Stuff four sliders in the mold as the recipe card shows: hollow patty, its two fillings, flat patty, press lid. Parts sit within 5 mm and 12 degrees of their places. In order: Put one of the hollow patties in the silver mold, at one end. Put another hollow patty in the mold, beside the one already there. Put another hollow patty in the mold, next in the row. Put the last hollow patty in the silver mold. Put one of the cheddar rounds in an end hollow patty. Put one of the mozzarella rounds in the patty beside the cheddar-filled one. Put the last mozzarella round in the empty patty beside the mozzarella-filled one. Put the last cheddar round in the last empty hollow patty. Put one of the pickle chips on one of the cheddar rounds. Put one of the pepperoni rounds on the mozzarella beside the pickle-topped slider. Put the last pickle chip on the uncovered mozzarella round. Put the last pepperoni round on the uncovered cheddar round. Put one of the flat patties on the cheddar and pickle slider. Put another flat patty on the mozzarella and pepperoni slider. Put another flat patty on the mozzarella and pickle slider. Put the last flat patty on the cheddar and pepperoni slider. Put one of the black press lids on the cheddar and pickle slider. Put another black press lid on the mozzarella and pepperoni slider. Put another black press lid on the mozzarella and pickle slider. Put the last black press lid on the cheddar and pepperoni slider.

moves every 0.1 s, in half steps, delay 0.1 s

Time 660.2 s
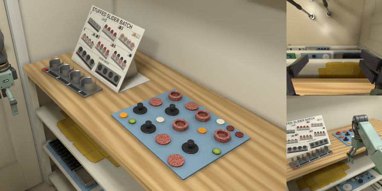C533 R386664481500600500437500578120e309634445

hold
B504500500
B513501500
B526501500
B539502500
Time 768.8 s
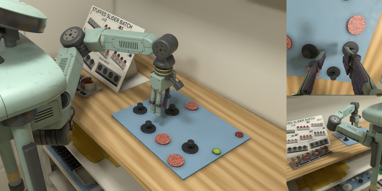C533 R524671490499600500430500429046e443624528

R587500427e612520478
R585502429e606514468
R587502427
R587500427
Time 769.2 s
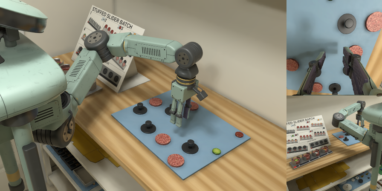C533 R541672476499600500430499429046e466626523

R587502429
R587508429
R583512431
R561514449
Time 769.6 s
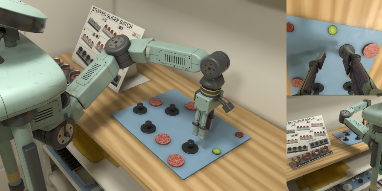C533 R559672460499600500430499429046e486625510

R538514469
R516508490
R506502498
hold
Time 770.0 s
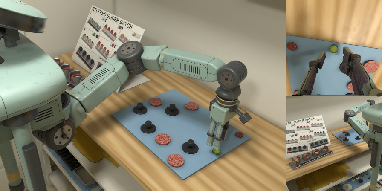C533 R568675452499600500430500429046e495627503

R500500500
R500504500
R500518500
R502532502
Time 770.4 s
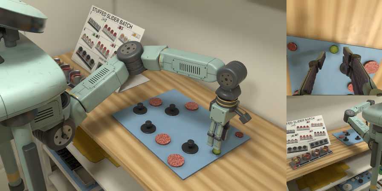C533 R568675453500600500430500429046e494627503

R502540502
R502538500
R500528500
R500520500
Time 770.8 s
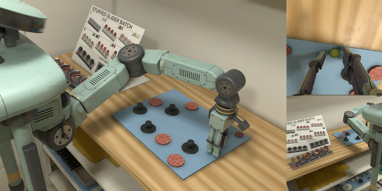C533 R568683453500600500430500429046e495630504

R500512500
R500506500
hold
R500500500500500500482
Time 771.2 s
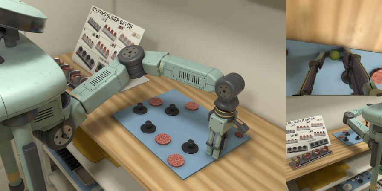C533 R568685453500600500430500429046e495631505

hold
R500500500
hold
hold
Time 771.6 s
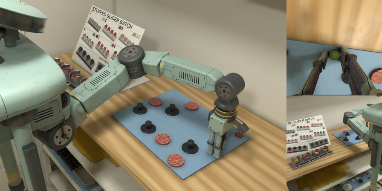C533 R568685453500600500430500429029e495631505

R500500500500500500497
hold
hold
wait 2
R500482500
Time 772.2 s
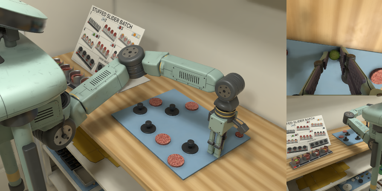C533 R568685453500600500430500429028e495631505

R498462502
R488434510
R472420522
R449434543
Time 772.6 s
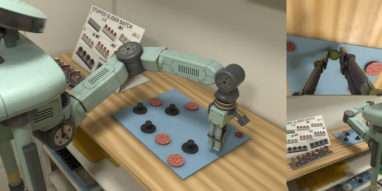C533 R567676454500600500430500429028e494628504

R427464561
R417490569
R413498571
R411500573
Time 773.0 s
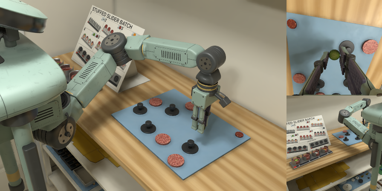C533 R552669466501600500430501429028e480623514

R411502573
R413502571
R413502573
R411502573
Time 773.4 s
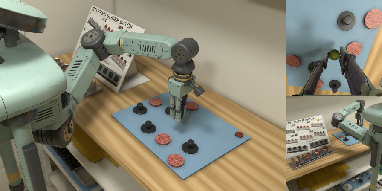C533 R534668481501600500430501429028e460625525

R413502573
R411502573
R413500573
R411500573
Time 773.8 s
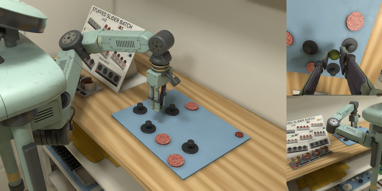C533 R517669496501600500430501429028e439629531

R411502573e388506494
R413502571e390500484
R413500571e392494474
R413500573e395494468
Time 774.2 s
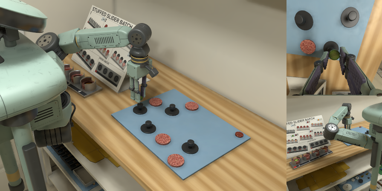C533 R499669511501600500430501429028e416631530

R413500573e403502467
R413500571e413502463
R413500571e417498457
R413500571e425498457
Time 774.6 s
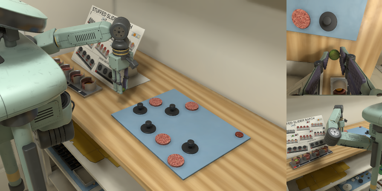C533 R481669526500600500430500429028e396632524

R415500571e433488453
R413500573e441492455
R413500573e451506465
R413500573e458514471
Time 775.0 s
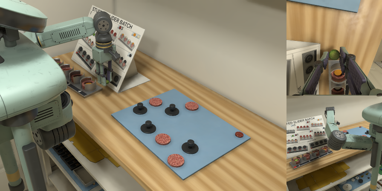C533 R463669541500600500430500429028e381631514

R413502571e463492465
R413500571e469488466
R415500571e476500476
R417506571
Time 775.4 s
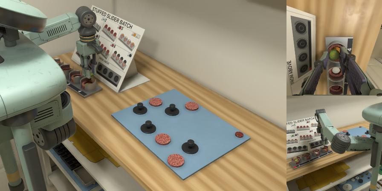C533 R445669555500600500430500429028e373631507

R419512569
R439514549
R460514531e494498492
R484508514e500488494
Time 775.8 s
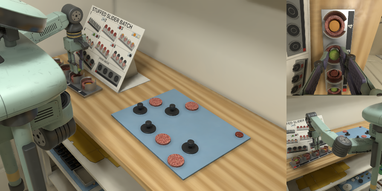C533 R430671568501600500430500429028e370634506

Re500492496
R502500500500500500500
hold
R502502500
R500508500
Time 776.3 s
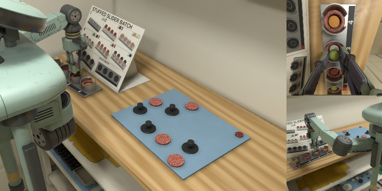C533 R429672569500600500430500429028e370633505

R500514500
R500516500
R502514500
R500510500
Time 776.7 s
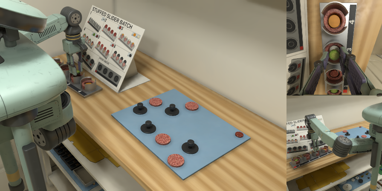C533 R429674569500600500430500429028e369634505

R500504500500500500518
hold
R500500502
hold
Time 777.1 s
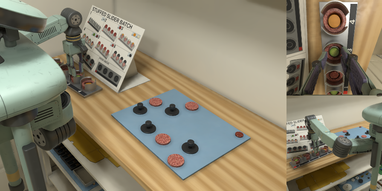C533 R429675569500600500430500429039e369635505

R500500500
hold
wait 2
R504486496
R514472490
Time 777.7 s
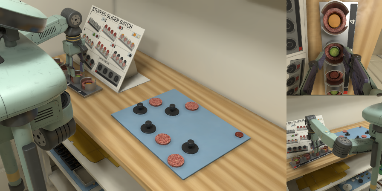C533 R429675569500600500430500429046e369635505

R542470467
R571478445
R587488433
R589496431
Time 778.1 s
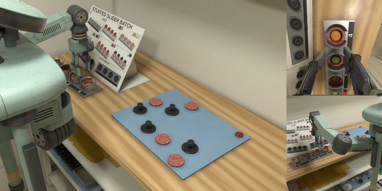C533 R440670561500600500430500429046e371631505

R587500431e526476514
R591500429
R589498429
R591500429e545494533
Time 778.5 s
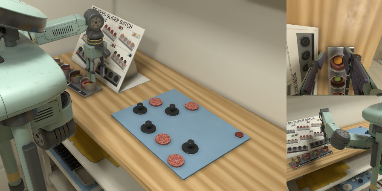C533 R458669546500600500430500429046e377626508

R587500431e551508543
R587500431e557500541
R589498431
R591498431e575492539
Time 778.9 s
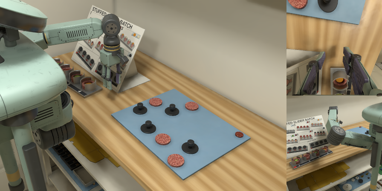C533 R476669532500600500430500429046e387625516

R593500433e583506545
R593502437
R595500439
R595500441e603504532
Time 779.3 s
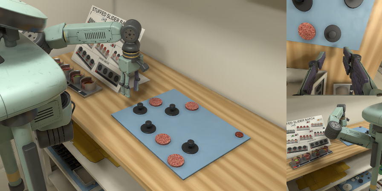C533 R495669518500600500430500429046e404624523

R595502445e606514530
R599502448
R599502450e610502508
R601502452e616518508
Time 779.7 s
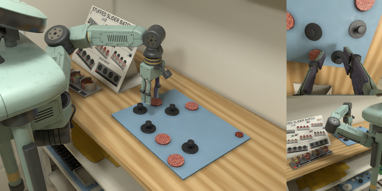C533 R515669507499600500430499429046e426623528

R603504456
R605504458
R605502458
R605504462
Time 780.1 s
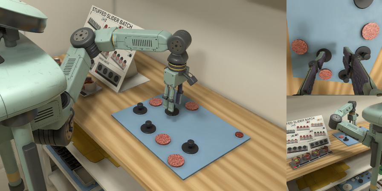C533 R536670497499600499430499429046e450625527

R605504464
R609504462
R605504462
R605504462
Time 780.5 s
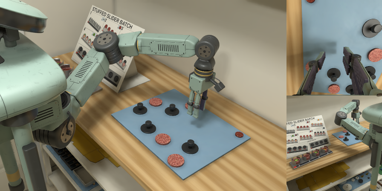C533 R558671489499600499430499429046e472625520

R607504462
R605504464
R605508464
R601514464
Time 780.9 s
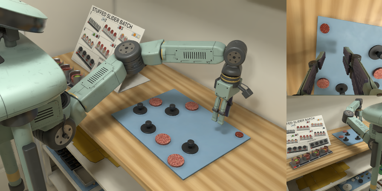C533 R580672481499600499430499429046e492627506

R578518475
R550516485
R522510498
hold
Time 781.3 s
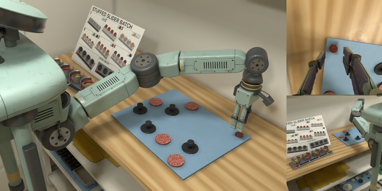C533 R594675475499600499430499429046e506632491

hold
R500498502
R500502500
R500516500
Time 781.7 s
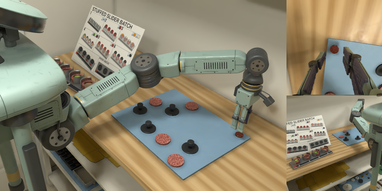C533 R594675476500600500430500429046e507632490

R500532500
R500540502
R500540502
R500530500
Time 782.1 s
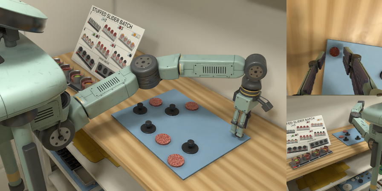C533 R594681476500600500430500429046e506634492

R500520498
R500512498
R500508500
hold
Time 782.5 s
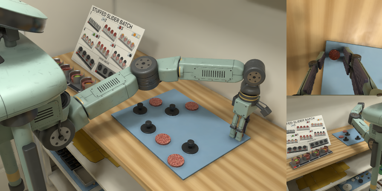C533 R594685476500600500430500429046e506636494

R500502500500500500478
hold
hold
hold
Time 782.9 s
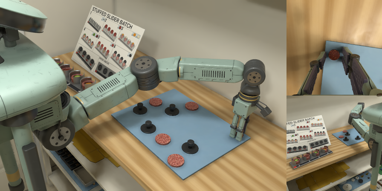C533 R594685476500600500430500429038e506636494

hold
hold
hold
hold
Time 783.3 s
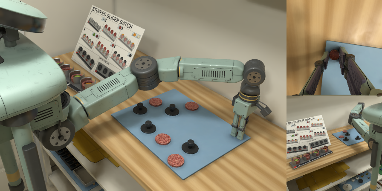C533 R594685476500600500430500429026e506636494

R500486500
R498464502
R488432506
R470414512
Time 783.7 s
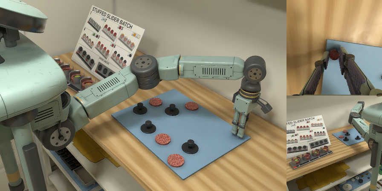C533 R593681476500600500430500429026e506635493

R440430525
R415462535
R399486544
R395494544
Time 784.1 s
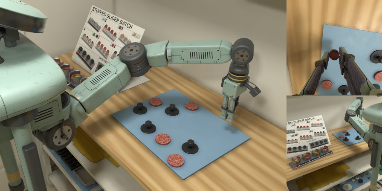C533 R580669482501600500430501429025e497627501

R393496544
R395498542
R395498544
R393498544
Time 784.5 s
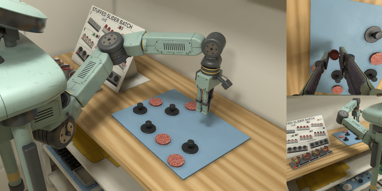C533 R559668490501600500430501429025e477624516

R395498544
R397500544
R397500546
R399500546
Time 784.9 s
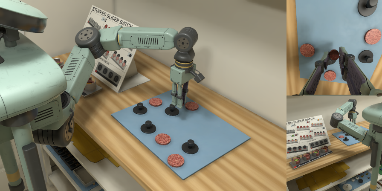C533 R537667499501600500430501429025e455623526

R397500550
R397500552
R399500552
R399502554
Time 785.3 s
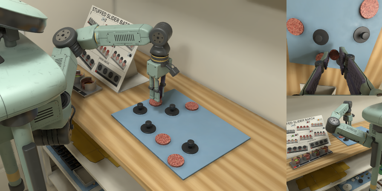C533 R517667509501600500430501429025e433625530

R399502556
R401502558
R401502560e402522482
R405504559e403496465
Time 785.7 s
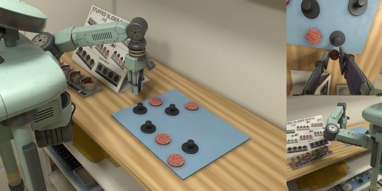C533 R496667521501600500430501429025e412631529

R405504559e407494459
R403504561e413504459
R403504561e419498453
R407502561e427496453
